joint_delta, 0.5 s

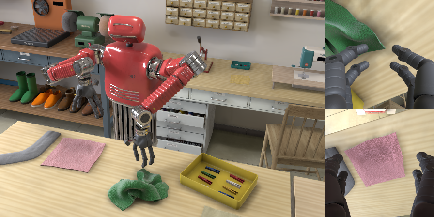R joints 93 6 -65 88 88 -114 -8, 470 40 204, 0 0 -100, 0 100 0, 126, tips 18 -74 147, 18 74 147, -18 74 147, -18 -74 147. L joints -40 135 22 101 114 -57 91, 508 390 64, 2 6 -100, -50 -86 -6, 41, tips 18 29 147, 18 -29 147, -18 -29 147, -18 29 147. Torso joints 397. Camera 1613 1100 1074, -76 -43 -49, -50 87 2

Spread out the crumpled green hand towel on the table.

R501500501501501499501500 L478502517512440490720501t500500500i500499500m500500500r500500500
